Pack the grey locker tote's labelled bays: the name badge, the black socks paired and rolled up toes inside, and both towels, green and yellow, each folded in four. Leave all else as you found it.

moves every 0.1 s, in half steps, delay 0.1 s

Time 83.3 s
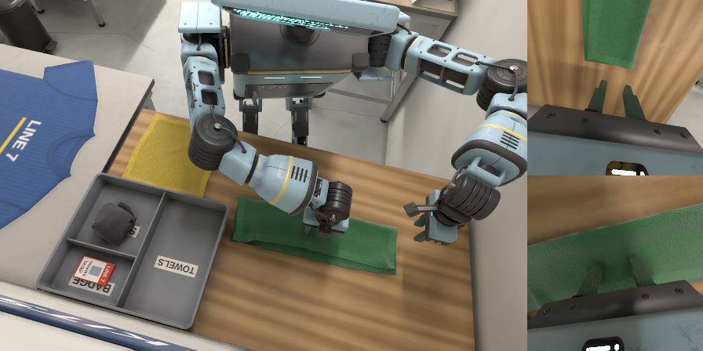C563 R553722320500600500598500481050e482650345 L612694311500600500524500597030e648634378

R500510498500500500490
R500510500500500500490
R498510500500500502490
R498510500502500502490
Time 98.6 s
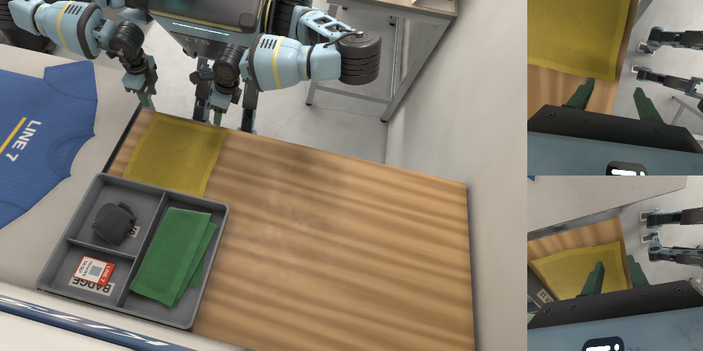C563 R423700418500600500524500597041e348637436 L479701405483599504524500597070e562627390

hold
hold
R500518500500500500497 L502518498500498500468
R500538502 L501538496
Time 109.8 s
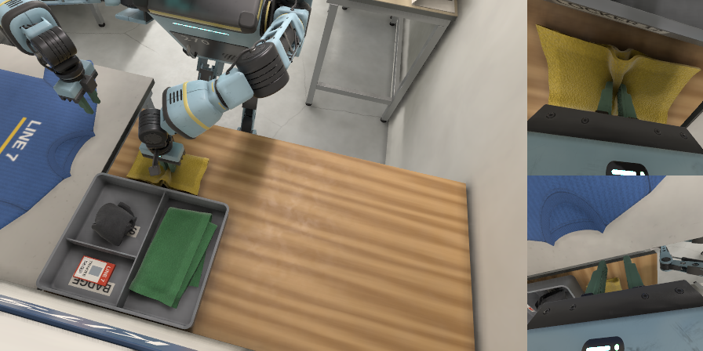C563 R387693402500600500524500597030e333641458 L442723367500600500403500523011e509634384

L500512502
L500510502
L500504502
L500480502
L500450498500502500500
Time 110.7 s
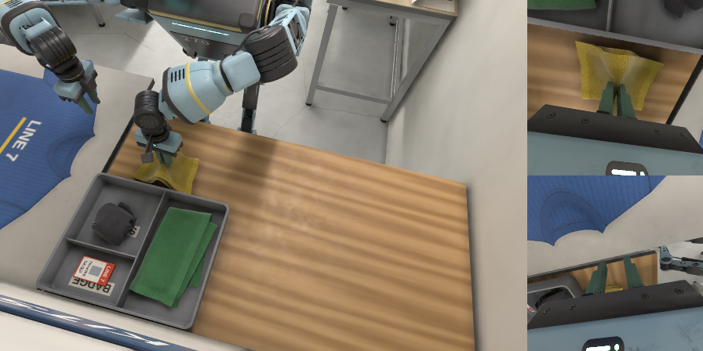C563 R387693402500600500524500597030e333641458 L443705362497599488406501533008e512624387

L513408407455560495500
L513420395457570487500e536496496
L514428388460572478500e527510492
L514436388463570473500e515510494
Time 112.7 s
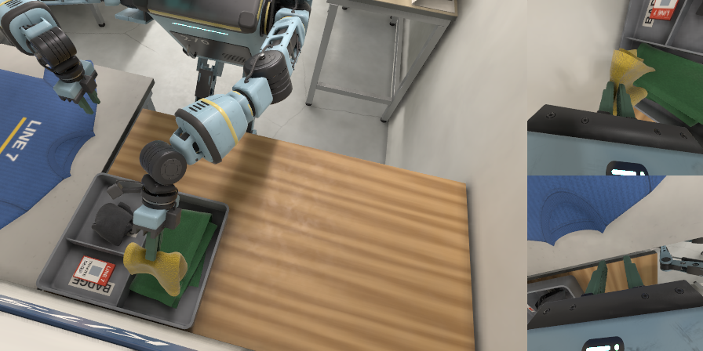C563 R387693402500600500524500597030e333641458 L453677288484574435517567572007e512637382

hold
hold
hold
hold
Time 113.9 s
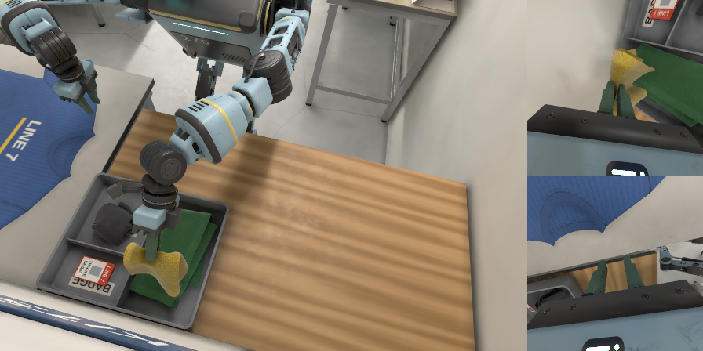C563 R387693402500600500524500597030e333641458 L453677288484574435517567572007e512637382

hold
hold
hold
hold
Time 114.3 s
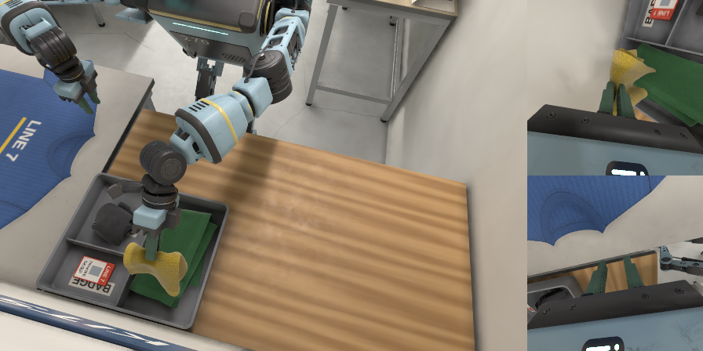C563 R387693402500600500524500597030e333641458 L453677288484574435517567572007e512637382

hold
hold
hold
hold
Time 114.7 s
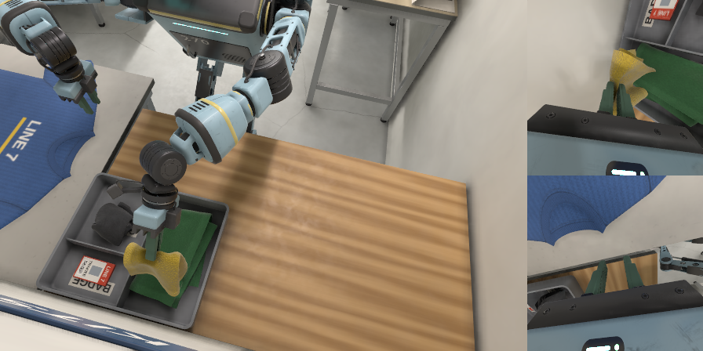C563 R387693402500600500524500597030e333641458 L453677288484574435517567572007e512637382

hold
hold
hold
hold
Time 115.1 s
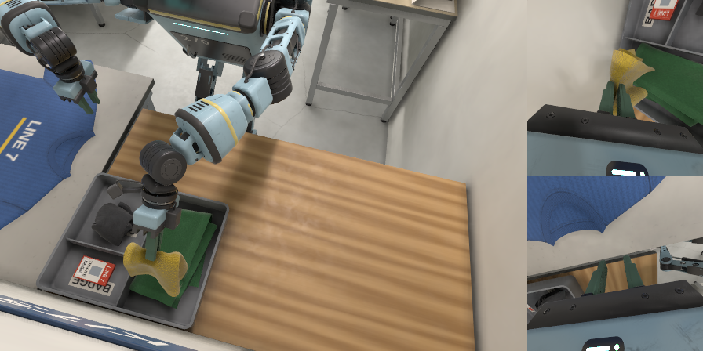C563 R387693402500600500524500597030e333641458 L453677288484574435517567572007e512637382

hold
L500504498
L498520490
L495538485
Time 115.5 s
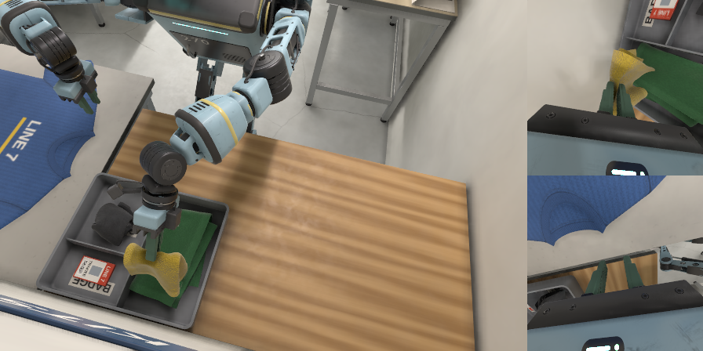C563 R387693402500600500524500597030e333641458 L453678288484574435517567572007e512637382

L495556495506502497500
L500562512512502496500
L511554543519500495500
L519544570527500494500
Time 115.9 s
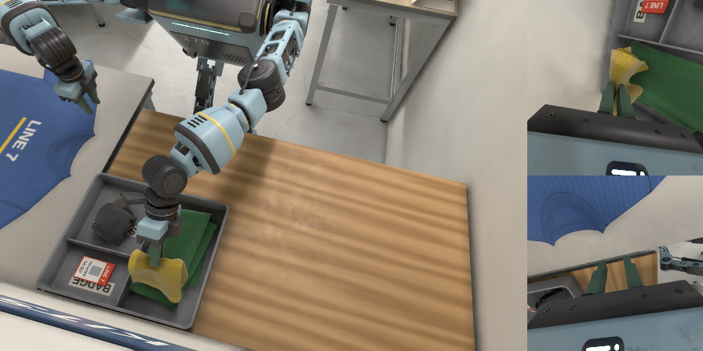C563 R387693402500600500524500597030e333641458 L453690288485578440519562576007e509644382

L521540580533500491500
L519544578535502490500
L516550572533500493500e520500497
L516556564531500493500e509508494
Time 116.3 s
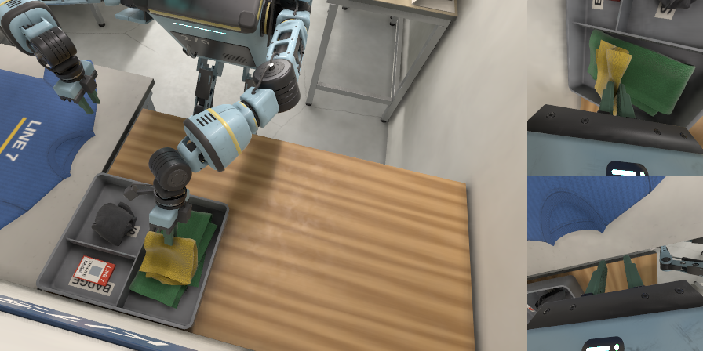C563 R387693402500600500524500597030e333641458 L456698303489589456522545587007e517641380

L513556555529500493500
L509552543527500494500
L507544529521500495500
L503528518515500495500
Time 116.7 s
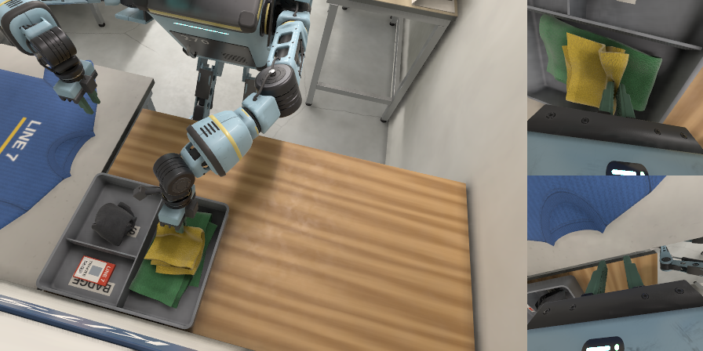C563 R387693402500600500524500597030e333640458 L459711315495597478523523595007e518645380

L502514510
L501504504504500499500
hold
hold
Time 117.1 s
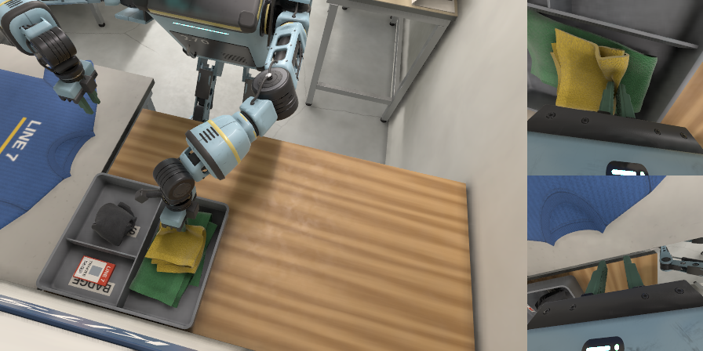C563 R387693402500600500524500597030e333640458 L460713317496598483523517596007e517647379

hold
hold
L500500500500500500533
hold
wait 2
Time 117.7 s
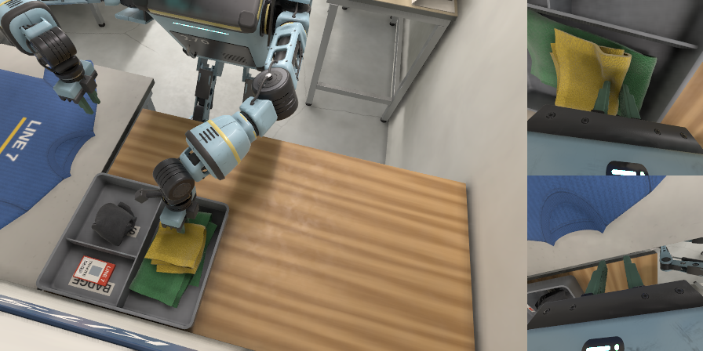C563 R387693402500600500524500597030e333640458 L460713317496598483523518596018e517647379

hold
hold
L500494500
L500486500
L501464504
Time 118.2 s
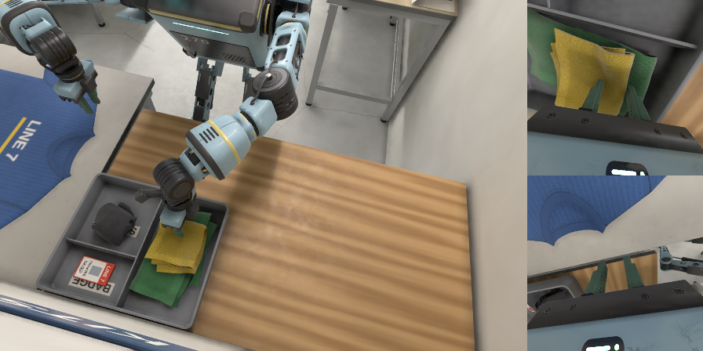C563 R387693402500600500524500597030e333640458 L460713317496598483523517596040e517647379

L501434508
L500416522502500500500
L495416543506500499500
L490424564512500496500
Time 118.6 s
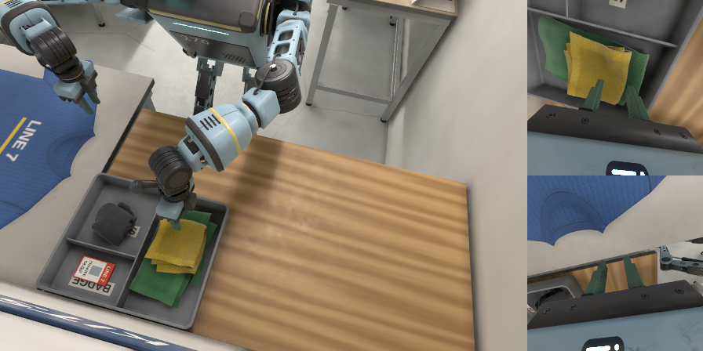C563 R387693402500600500524500597030e333640458 L460703318496598483523517596040e519640380

L489434581514500496500
L486440589514500496500e512450514
L486440591515500495500e511452518
L486448579514500498500e504464514
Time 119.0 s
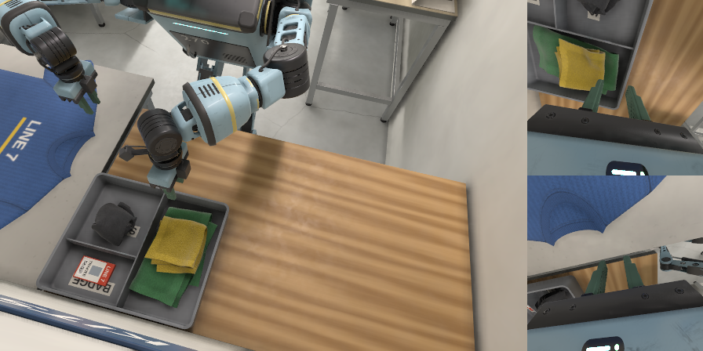C563 R387693402500600500524500597030e333641458 L458687333498600491523510597040e522630383

L489460558512500498500e502476510
L496478535
L498490514
L501500504502500500500
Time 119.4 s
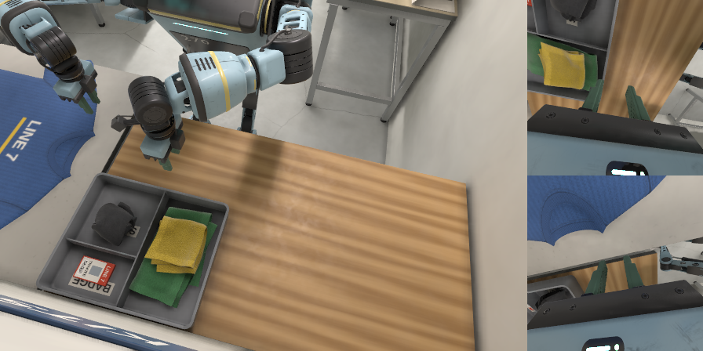C563 R387693402500600500524500597030e333640458 L455676349500600499524501597040e523623385

hold
hold
hold
hold
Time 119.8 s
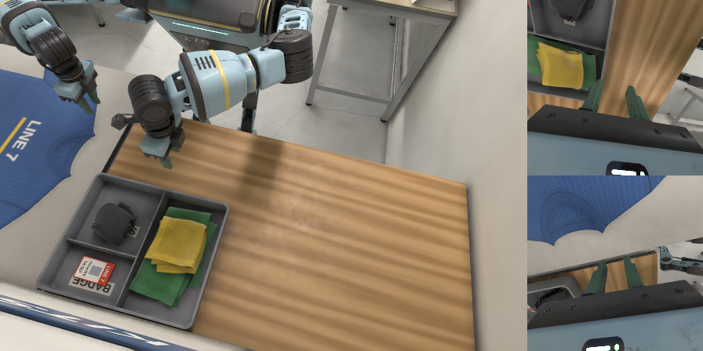C563 R387693402500600500524500597030e333641458 L455676349500600500524500597040e523623385

hold
hold
hold
hold
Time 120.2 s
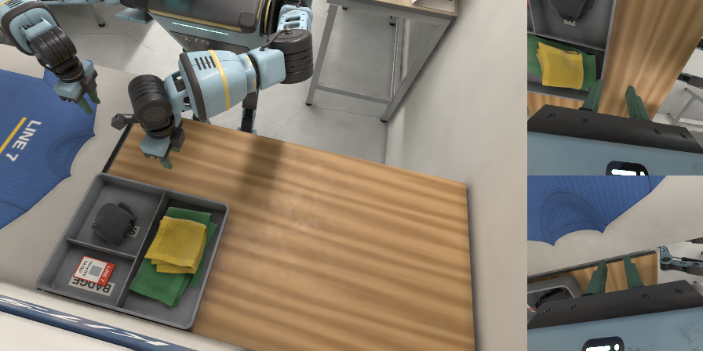C563 R387693402500600500524500597030e333641458 L455676349500600500524500597040e523623385

hold
hold
hold
hold
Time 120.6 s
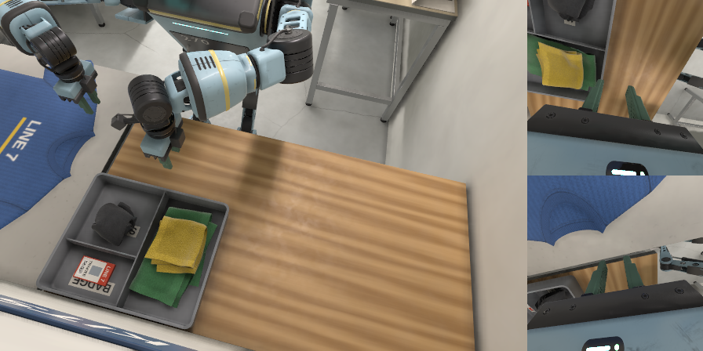C563 R387693402500600500524500597030e333641458 L455676349500600500524500597040e523623385

done
